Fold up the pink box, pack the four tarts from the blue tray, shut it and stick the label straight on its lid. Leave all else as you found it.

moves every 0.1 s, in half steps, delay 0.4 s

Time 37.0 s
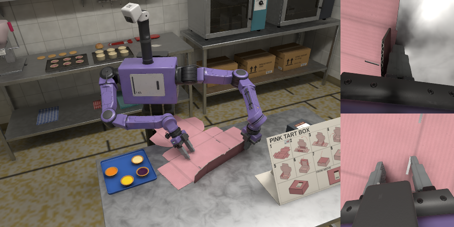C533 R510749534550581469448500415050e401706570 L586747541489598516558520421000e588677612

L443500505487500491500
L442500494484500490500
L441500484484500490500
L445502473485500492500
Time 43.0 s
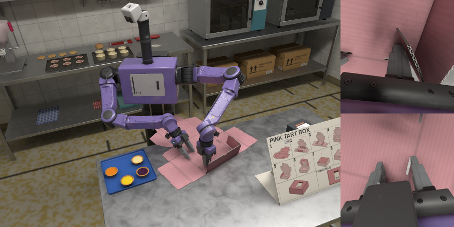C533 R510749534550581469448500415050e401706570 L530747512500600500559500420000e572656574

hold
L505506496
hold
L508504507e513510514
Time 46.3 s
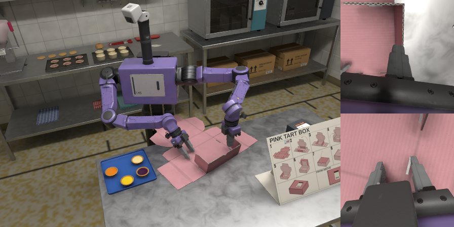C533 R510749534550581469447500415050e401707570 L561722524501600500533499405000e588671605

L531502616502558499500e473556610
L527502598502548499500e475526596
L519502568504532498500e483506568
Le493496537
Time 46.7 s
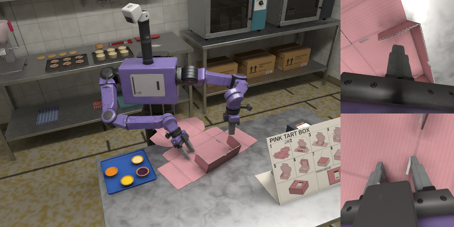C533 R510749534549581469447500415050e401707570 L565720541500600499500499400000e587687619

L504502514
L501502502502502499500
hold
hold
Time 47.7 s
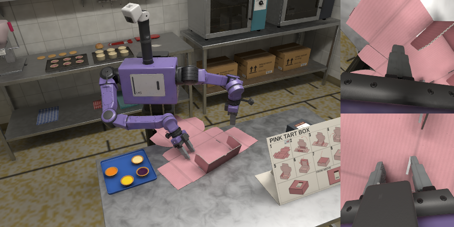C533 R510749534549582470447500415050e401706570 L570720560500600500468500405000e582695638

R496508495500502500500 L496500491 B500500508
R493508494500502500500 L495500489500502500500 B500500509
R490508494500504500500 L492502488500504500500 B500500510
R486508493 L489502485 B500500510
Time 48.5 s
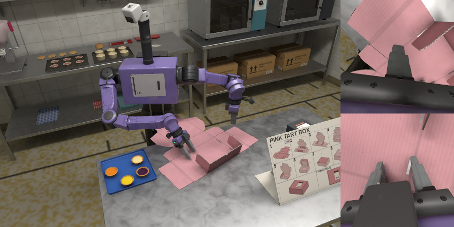C533 R512749534549582470449500414049e402706568 L572720562501600500469500405000e583694640

R476508487500508500500 L483502473500508500500 B501500516
R473508486501508502500 L480502472500508500500 B500500517
R473508484501508502500 L479502470499508503500 B500500518
R471508485501508502500 L478500468498508501500 B500500519
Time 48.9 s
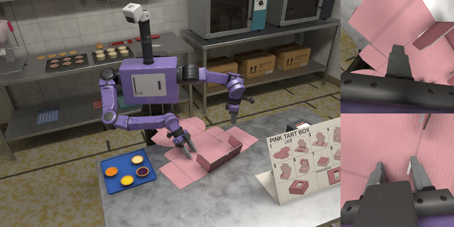C533 R513749535550582471449500414049e403706565 L572720563501600500470500404000e585692641

R470508483500508500500 L477500465498508501500 B500500520
R465508483500510500500e472508502 L476500463500508500500 B500500520
R465508483500510500500e472510502 L473500462500510500500 B500500521
R463508482501510502500e472508502 L472500460500510500500 B500500522
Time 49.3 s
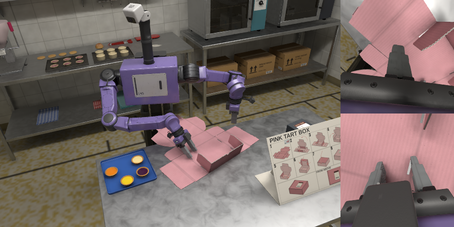C533 R513749535550582471450500414049e403707562 L573720564501600500471500404000e587690643

R462508480501510502500 L472500460498510501500 B501500523
R462508480501510502500 L471500458498510501500 B501500523
R458508478500512500500 L469502457500512500500 B500500524
R458508478500512500500 L468500456500512500500 B500500524
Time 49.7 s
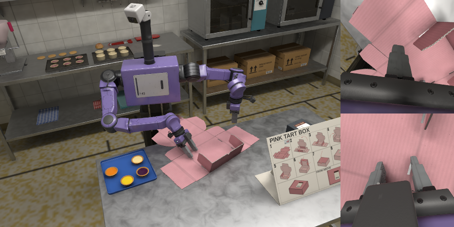C533 R514749536550582471450500413049e403707559 L574720565501600500472500404000e589686644

R457508479500512500500e465506501 L470500455500512500500 B500500524
R456508477501512502500e464506504 L469500453498512501500 B500500525
R456508477501512502500e464506504 L469502453498512501500 B500500525
R456508477501512502500 L467500454498512501500 B501500525
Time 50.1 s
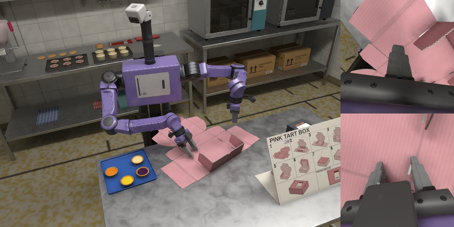C533 R515749536550582472451500413050e404707554 L574720565501600500472500404000e592680646

R453508476500512500500 L466502452500512500500 B501500525
R453508476500512500500 L464500448500512500500 B500500525
R454508473500512500500 L464500448498512501500 B500500525
R453508476501512502500e461504503 L465500450498512501500 B500500525
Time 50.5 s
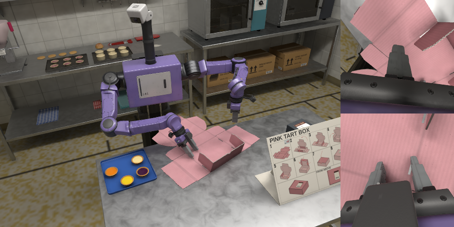C533 R515749536550582472451500413049e404707549 L575720566501600500473500404000e593668648

R453508476501512502500 L465500450498512501500 B501500525
R453508476501514502500 L465500450498512501500e489456439 B501500525
R455508475500514500500 L465500450498512501500 B500500525
R454508473500514500500 L465500450500512500500 B500500524
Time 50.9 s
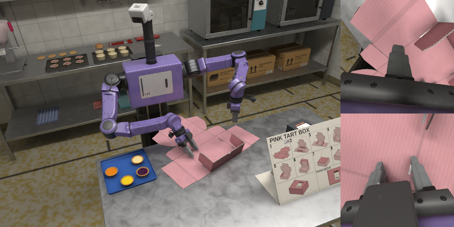C533 R516749537551582472452500412049e404707545 L575720566501600500473501404000e593660648

R455508475500512500500 L466500452500514500500 B500500524
R455508475501512502500e460502504 L468500451500512500500 B500500523
R455508475501512502500 L466500452499512503500 B500500523
R455508475501512502500 L467500454498512501500 B501500522
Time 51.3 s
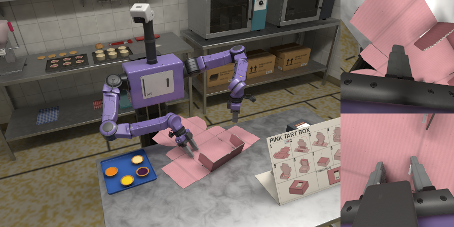C533 R516749537550582472452500412050e405707541 L575720566501600500473500404000e591652647

R455508475500512500500 L467500454498512501500 B501500521
R457508474500512500500 L469502453500512500500 B500500520
R457508474500512500500 L468502456500510500500 B500500520
R458508476501512502500 L469500457500510500500 B500500519
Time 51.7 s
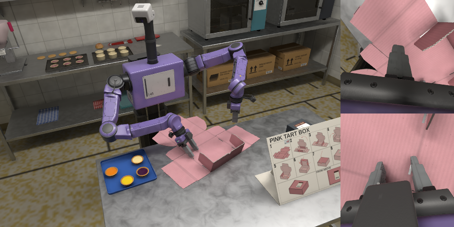C533 R516749537550582472451500413050e405706536 L574720566501600500473500404000e589647646

R458508478501510502500e464498504 L471500458500510500500 B500500518
R461508479501510502500e465500506 L472500460498510501500 B500500517
R461508479501510502500 L473500462498510501500 B500500517
R462508480501510502500 L475500466500508500500 B500500516
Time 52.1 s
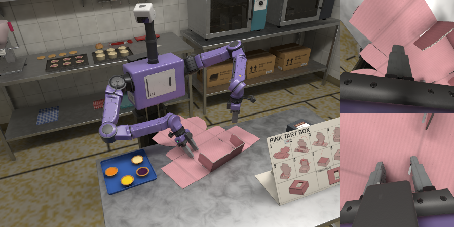C533 R515749536551581472451500413049e405705534 L574720565501600500472500404000e587645645

R465508481501510502500 L477500466500508500500 B500500514
R465508481501508502500 L477500466500508500500 B501500513
R467508482501508502500 L478500468500508500500 B501500512
R470508483501508502500 L479500470500506500500 B500500511
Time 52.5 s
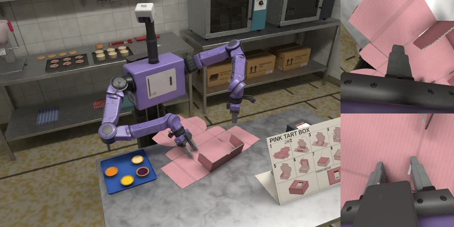C533 R515749536551581472451500413049e405705531 L573720565500600500472500404000e585644645

R473508484501508502500 L481500474500506500500 B500500510
R475508485501508502500 L483500477498506501500 B500500508
R476508487 L485500478500506500500 B500500507
R479508488501506502500 L488500479500504500500 B500500506
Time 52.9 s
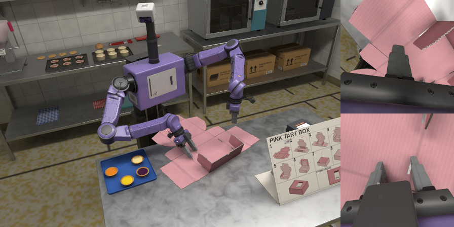C533 R514749535550581471450500413049e405703529 L573720564500600500471500404000e583643644

R481508489 L490500483500504500500 B500500505
R484508490501504502500 L490502485 B500500504
R487508491501504502500e491506504 L490500489
R488508493 L493500490500502500500
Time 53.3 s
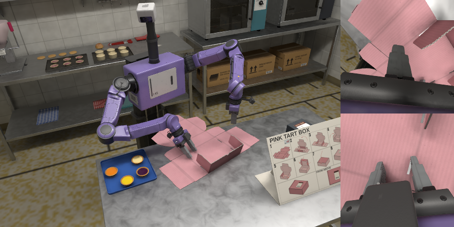C533 R513749535550581470449500414049e404702528 L572720563500600500470500405000e582643643

L494500492
R490508494 L497500493500502500500
R493508494502502504500
hold
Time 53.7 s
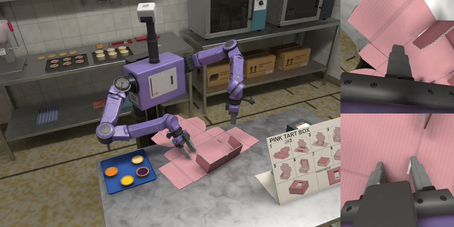C533 R512749534550581470448500414049e403702528 L571720561500600500469500405000e581643641

R496508497501502502500 L499500498
hold
hold
hold
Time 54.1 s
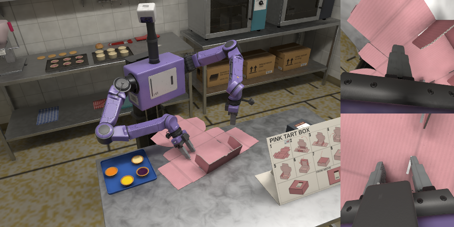C533 R511749534550581470448500415049e403702528 L571720561500600500468500405000e580643641

R499500498500500500500
R499502498
Re501494502 L499502498e501494497
Re500488504 Le503490496
Re501482506 L500502500e504484494
Re501476506 Le504480494
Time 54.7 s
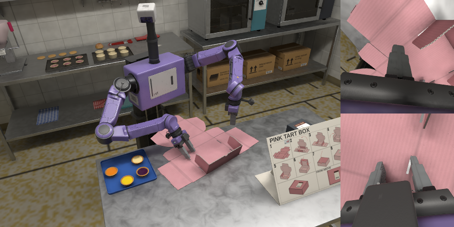C533 R511749534550581470448500415050e402702528 L571720560500600500468500405000e580643640

R500504500e502472508 Le505476491
Re502470508 Le505472491
Re502468510 Le504472489
Re502468510 Le504472489
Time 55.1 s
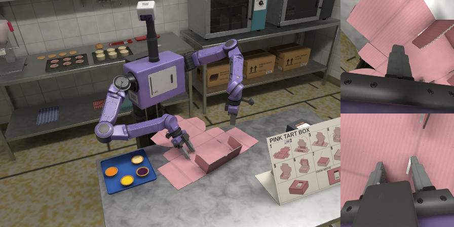C533 R511749534550581470448500415050e402700528 L570720560500600500468500405000e581641640

Re502468510 Le504472489
R498502501e502468510 Le502474490
Re503472507 L500500500e502476490
Re503476505 Le501480493
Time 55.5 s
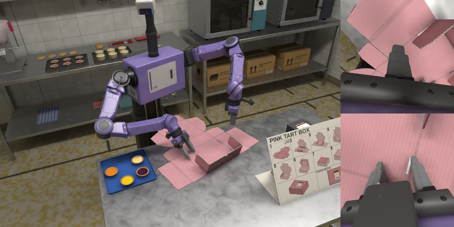C533 R511749534550581469448500415050e403695530 L570720560500600500468500405000e581637638

R500500500e503482505 Le502484495
Re502486504 L500498500
hold
hold
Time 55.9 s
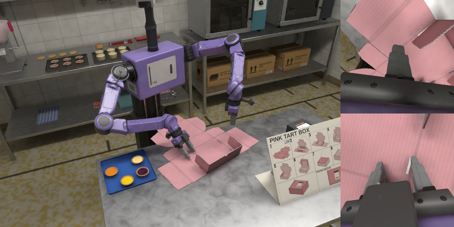C533 R511749534550581469448500415050e403689531 L571720560500600500468500405000e582632636

hold
hold
R500504500 L495512522500512500500
R500508500 L492528548500526500500
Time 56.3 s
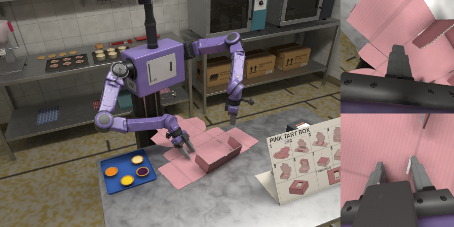C533 R511749534550581470448500415050e403687532 L570720560500600500468500405000e582630636

R500512500 L487546579500542500500
R500516500 L484556596500552500500
R500520500 L483564608500558500500e530530581
R500524500 L481568609501560502500e526540578
L482574602501558502500
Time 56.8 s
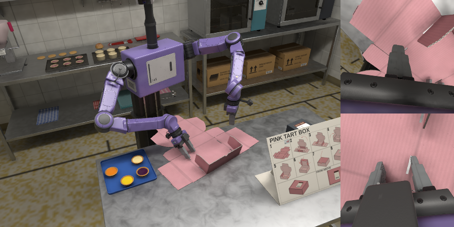C533 R511749534550581469448500415050e403687532 L570723565500600500460500408000e583631638

L486580586501552502500
L491580560500536500500
L496572533
L499554512
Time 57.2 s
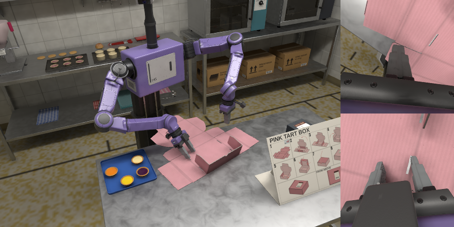C533 R511749534551580469448500415050e403687532 L566734583500600500432500427000e588635650

L503536501
L501524497
L503518496e499512494
L503514496e500512500
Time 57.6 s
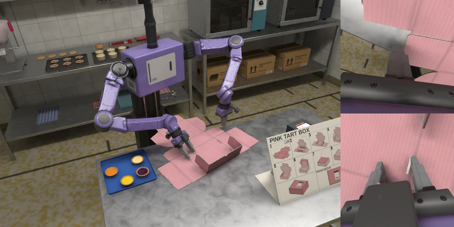C533 R511749534551580469448500415050e403687532 L564747594500600499418500442000e589641656

L503512496
L499506494
L497504493
L493504490501500502500
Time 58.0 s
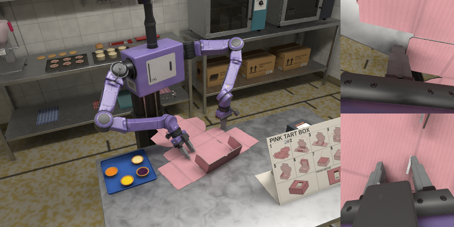C533 R511749534551580469448500415050e403687532 L564751594500600500418500442000e589644655

L490504489
L492502488
L493502490
L493502490
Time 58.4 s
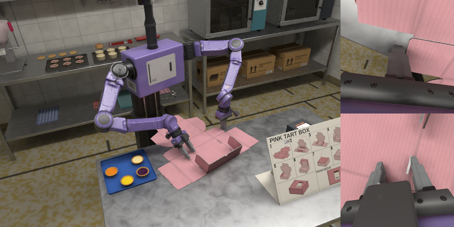C533 R511749534551580469448500415050e403687532 L564752594500600500418500442000e589645654

L492500488
L490496487495500504500
R500524500 L490492487494500510500
L490486487488500517500
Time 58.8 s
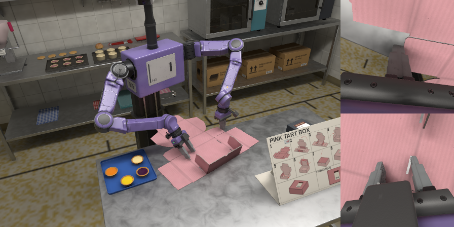C533 R511749534551580469448500415050e403687532 L563752593500600500418500442000e589645653

L490480487484500523500
L487474486481500529500
L486470485477500535500
L482468482472500540500
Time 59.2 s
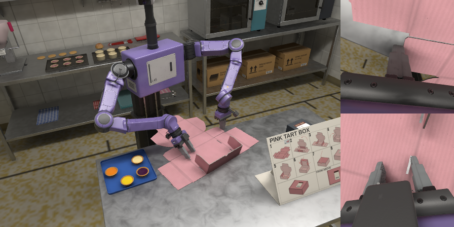C533 R511749534551580469448499415050e403687532 L562751593497600498419496442000e589645654

L478466477472500540500
L469466473474500534500
L462468467482500526500
L452472461494500507500
